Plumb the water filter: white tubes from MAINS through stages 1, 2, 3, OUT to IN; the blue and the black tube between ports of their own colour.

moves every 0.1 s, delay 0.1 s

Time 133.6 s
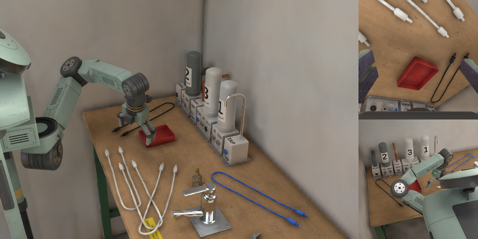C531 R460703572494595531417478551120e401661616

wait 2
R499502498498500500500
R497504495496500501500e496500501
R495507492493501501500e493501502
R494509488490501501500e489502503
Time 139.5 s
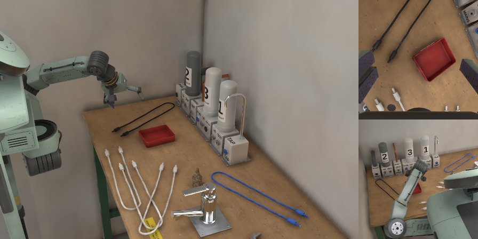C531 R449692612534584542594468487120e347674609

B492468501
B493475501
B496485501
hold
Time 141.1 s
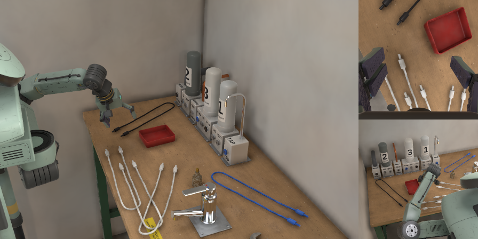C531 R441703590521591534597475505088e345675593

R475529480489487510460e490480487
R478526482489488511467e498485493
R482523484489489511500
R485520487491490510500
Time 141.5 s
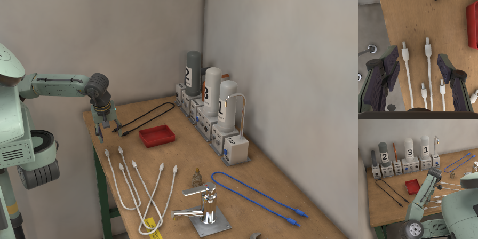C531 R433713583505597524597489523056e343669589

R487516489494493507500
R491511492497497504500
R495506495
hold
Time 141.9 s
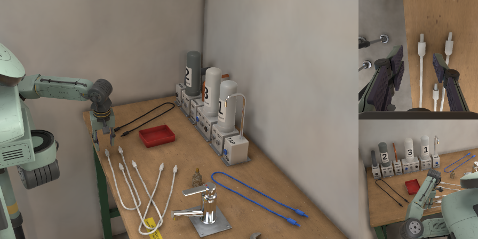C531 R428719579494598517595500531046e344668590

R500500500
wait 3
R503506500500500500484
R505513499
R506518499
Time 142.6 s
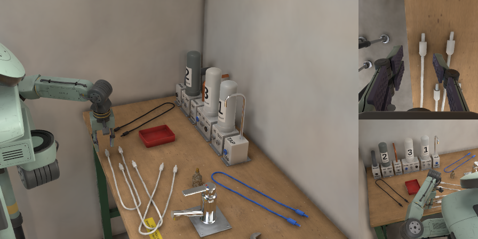C531 R428721579495598517595500531045e345669590

R505519499
R503518499
R502515499
R501510500
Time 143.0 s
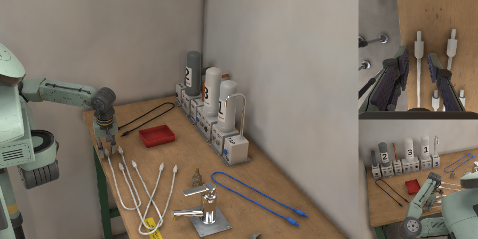C531 R430728579494598517595500531030e347672592

R501506500
hold
R500502500499500499470
hold
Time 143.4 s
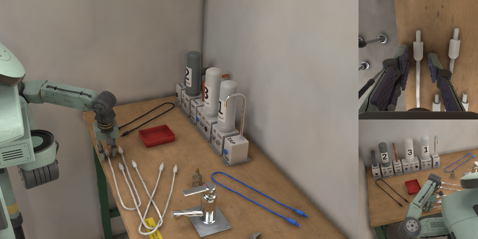C531 R430730579494598517595500531030e347672593

R500502500500500500500
hold
hold
hold
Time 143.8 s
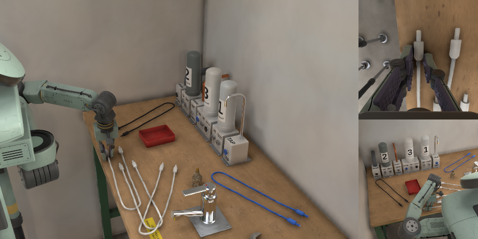C531 R430730579494599516595501531014e347673593

hold
hold
hold
hold
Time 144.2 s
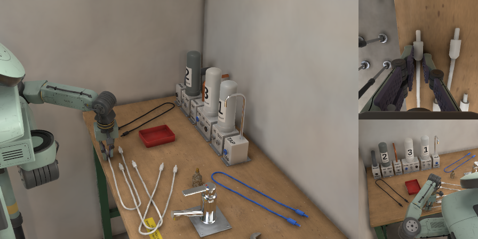C531 R430730579494599516595500531013e347673593

hold
hold
R498492504
R495483511500501499500
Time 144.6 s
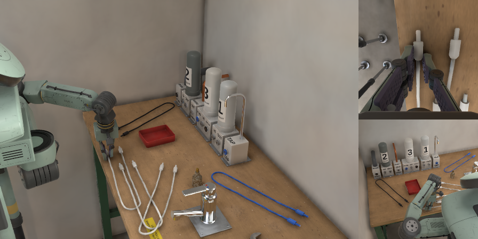C531 R430730579494599516595500531013e347673593

R488477525502503497500e476502487
R482476538505506495500e466509482
R479480543509509494500e462517480
R480485542513512494500e464522480
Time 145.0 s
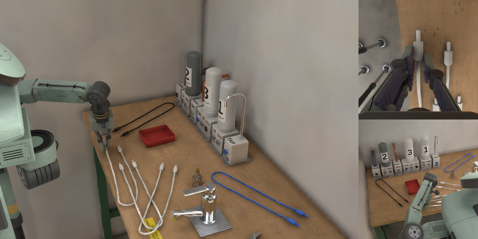C531 R426722588499598519596495527013e338674588

R482489541516512495500e467522480
R484490540517512496500e471520480
R485492541517511498500e479529487
R486492545517511501500e488541497
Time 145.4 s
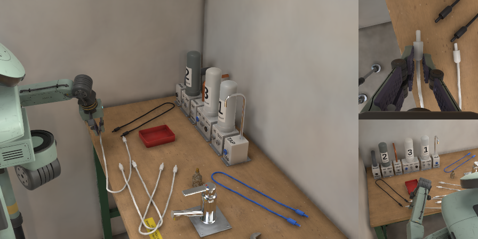C531 R419717605511592537598484508013e324683580

R488493551514511505500e496531502
R490493555511512508500
R495493556508513510500
R501494558507515511500e511494510
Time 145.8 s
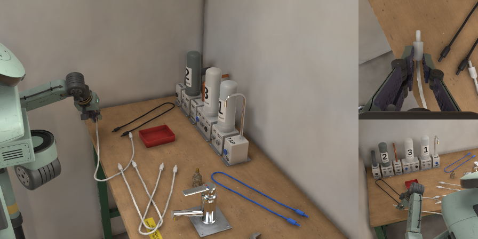C531 R413713628514584552599491487013e322694580

R511495554506516511500e519490516
R521496548506517510500e523491519
R532497539505518509500e528492522
R541499531505518508500e530492522
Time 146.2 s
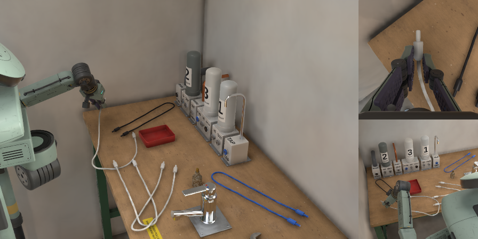C531 R417712647514582555594506468013e328692585

R550501519504518506500e533494522
R556502509504519505500e537496522
R560503499503518504500e537497520
R562504492502517503500e537496518
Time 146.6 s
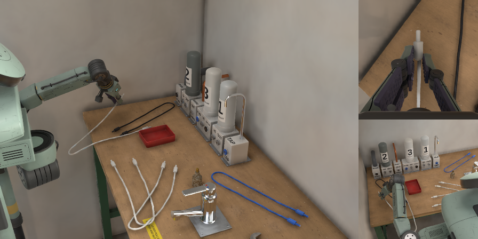C531 R438712656521581555580518442013e345689596

R558504486497515504500
R555504484492514505500
R549504485488512506500
R544503487486512507500
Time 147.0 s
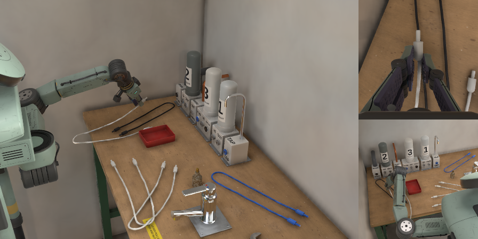C531 R459713652526584547567519428013e359687601

R540502487485511508500e551491507
R540503487485511508500e554491504
R541504486486512508500
R541506487488512507500
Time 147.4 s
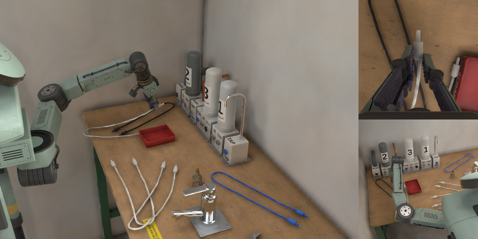C531 R476715646522595524552509415013e381684605

R543507487491511506500
R543509489495508504500
R532509493498505501500
R521507498
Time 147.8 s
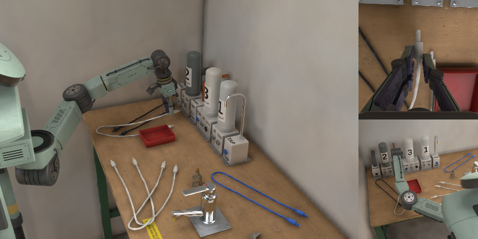C531 R493718641516599507538501407013e404684603

R509504501
hold
hold
hold
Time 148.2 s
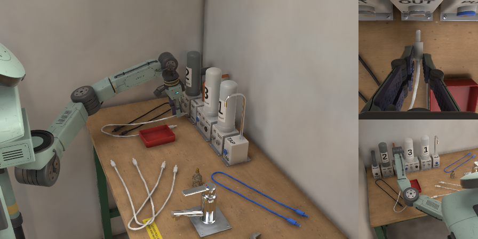C531 R499720641516598506536500407013e410685602

hold
R503500502500500501500
R506500503
R508500504500500501500
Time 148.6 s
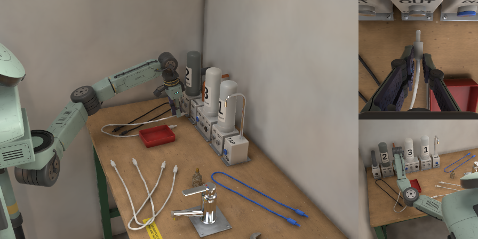C531 R499720641516598506536500407013e410685602

R507500504
R507500504e510495496
R508500504
R509500503
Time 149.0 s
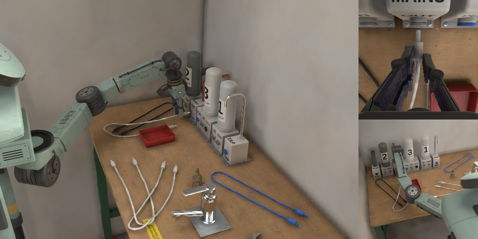C531 R503720643515599506536500407013e416683599

R509500503
R509500503500500499500
R510500503501500498500
R511501503501500497500
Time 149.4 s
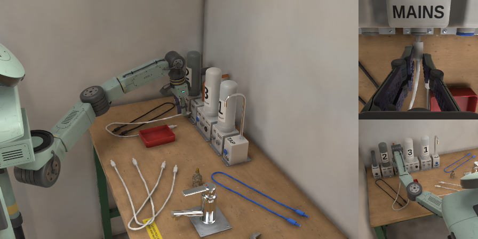C531 R505720644515599506536500407013e420683598

R512501503502500496500
R515501503
R517501504502500496500
hold
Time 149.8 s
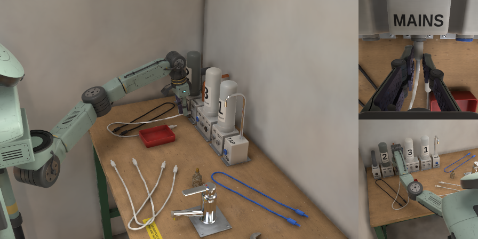C531 R507720644516599506536500407013e422683597

R513501503
R508501501502500497500
R503501501501500499500
R499500500500500500500
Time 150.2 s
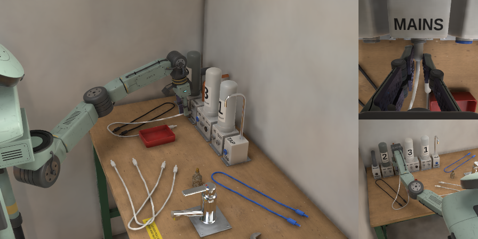C531 R507720644515599506537500407013e423683596

R497500499
R497500499
R497500499499500501500
hold
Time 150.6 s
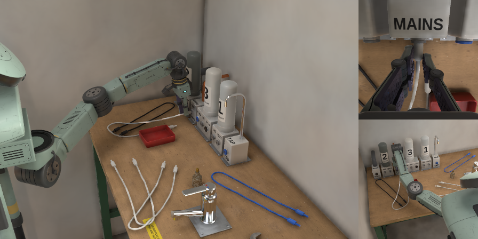C531 R507720644516599507537501407013e422683597

hold
R500500500500500500500
hold
hold
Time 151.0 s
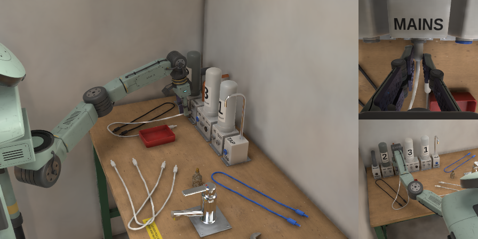C531 R507720644515599506537500407013e422683597

hold
R500500500
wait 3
R500500500500500500517
hold
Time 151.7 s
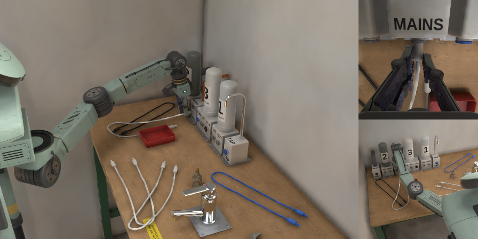C531 R507720644515599506537500407013e423683597

hold
hold
hold
R497496499
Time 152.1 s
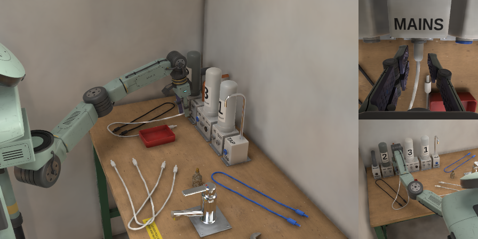C531 R507720644515599506537500407030e423683597

R492489497499500501500
R485481493
R480476488500498500500
R474481482500496500500
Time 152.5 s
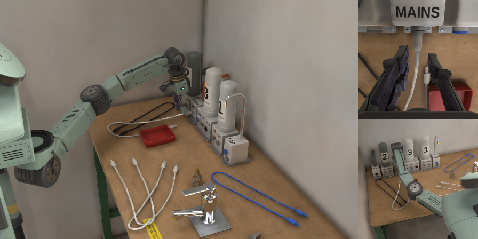C531 R503714642515599506537500407030e420682597

R470492477500495499500e456500514
R472508477500496499500e456507513
R476519480500496499500e463512511
R486522488499497500500e477513506
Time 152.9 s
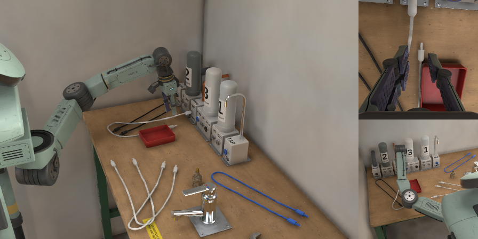C531 R491714633516598508543501410030e399683604

R494518495
R499511498
hold
R500501500
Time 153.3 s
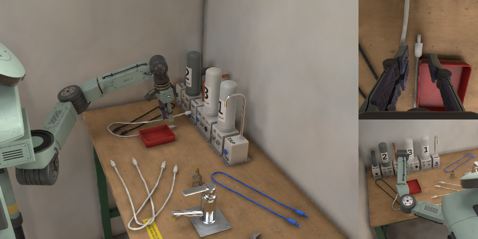C531 R489719631515599508545500410030e397686605

hold
R500501500500500500493
R500505500500501500500
R501511500500503500500
R501517500500504500500
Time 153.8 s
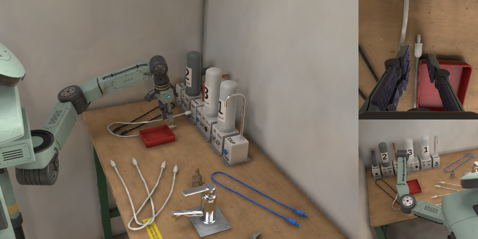C531 R489720631515599507544500410023e397686605

R501520499
R501518500
R500514500
R500510500500501499500
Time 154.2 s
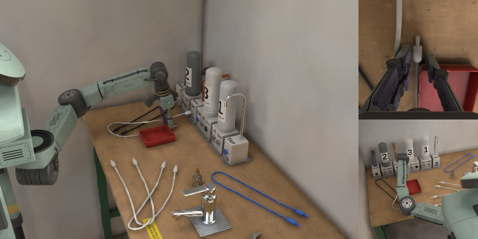C531 R490727631516599507541500409023e396691605

R500507500
R499504499
R496502498
R495502498e493496500
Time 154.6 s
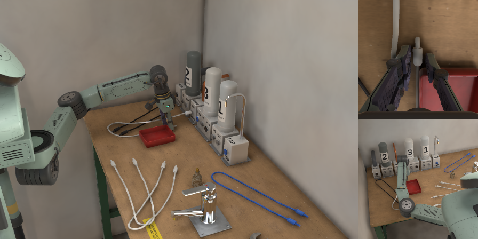C531 R490730631517598507540500408023e395693606

R495502498e494496500
Re496499500
hold
R499502500
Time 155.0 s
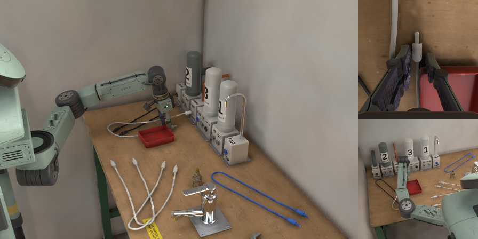C531 R488730630517598507540500408023e393692606

R499502500500499501477
hold
hold
hold
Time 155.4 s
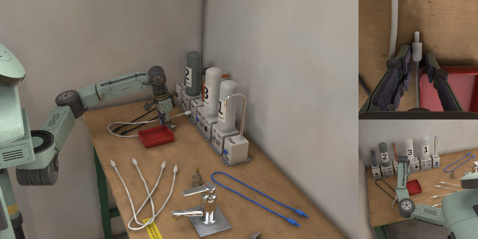C531 R488730630516598507540500409023e393692606

hold
hold
hold
hold
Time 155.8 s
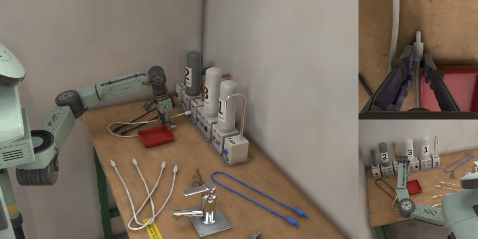C531 R488730631516598508541501409014e393692606

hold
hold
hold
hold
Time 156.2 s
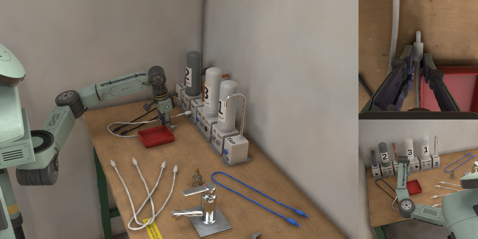C531 R488730631516598507541500409013e393692606

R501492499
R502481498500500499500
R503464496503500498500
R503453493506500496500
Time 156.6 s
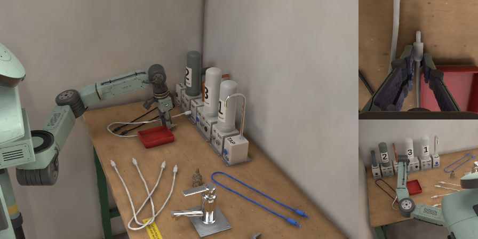C531 R488727630516598507541500409013e393690606

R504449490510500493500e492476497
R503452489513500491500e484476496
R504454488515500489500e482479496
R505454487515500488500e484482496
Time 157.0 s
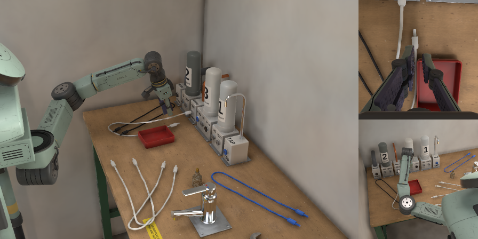C531 R490708627525595520541508409009e390681604

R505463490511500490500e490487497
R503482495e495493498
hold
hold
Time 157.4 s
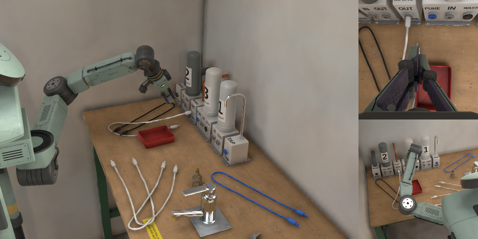C531 R491693623536587534543517411000e386676603

hold
R500506502498500501530
R500514504496500503500
R500524508493500505500
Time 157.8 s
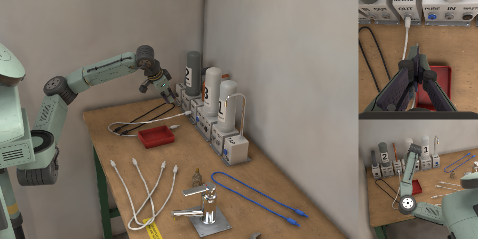C531 R491694623536587533543516411000e386676603

R500531510490499508500
R501536512488499509500e517512502
R501536512488499509500e517510501
R500533511489500508500
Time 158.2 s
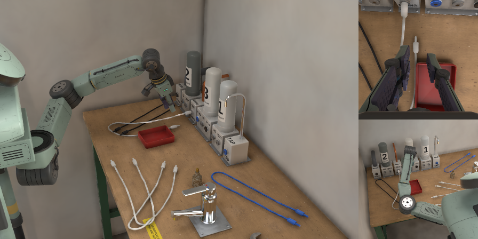C531 R491706627527594521542509410030e391681604

R500529509491500507500
R500522507494500505500
R500514505496499503500
R499506502
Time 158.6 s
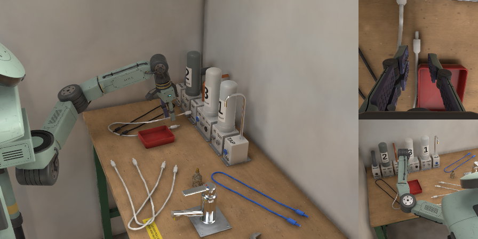C531 R492718631517598509542501409030e397685604

R500502501
hold
hold
R500506499501501500493
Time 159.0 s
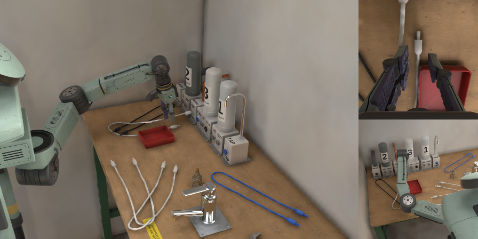C531 R491719631516598507543499410030e398686604

R500512499
R500518499
R500519500500500501500
R500518500
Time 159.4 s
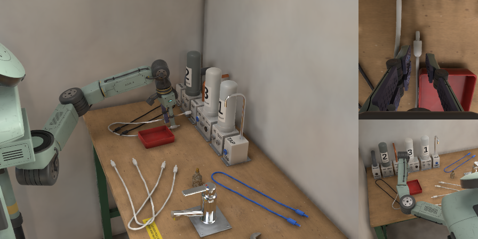C531 R491725631516598508542500409023e397689605

R500514500e499504501
R500510499
R500506500
hold
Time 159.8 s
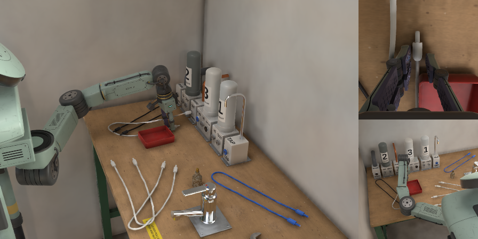C531 R492730631515599508542501409023e397691605

R500501500
R500501500500501500477
hold
hold
hold
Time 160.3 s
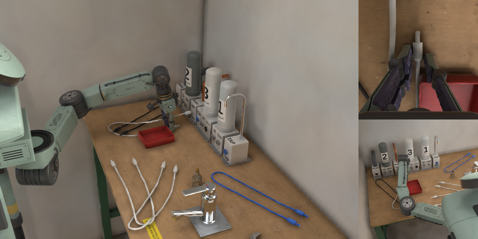C531 R491730631515599508541501409016e397691605

hold
hold
hold
hold
